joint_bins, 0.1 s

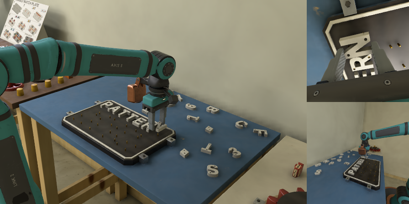R joints 31 -12 116 0 76 -99, 459 -244 56, 0 0 -100, -92 38 0, 47. Camera -516 -557 652, 85 29 -44, 34 -94 4

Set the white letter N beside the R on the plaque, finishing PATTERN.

128 129 129 128 127 130 85
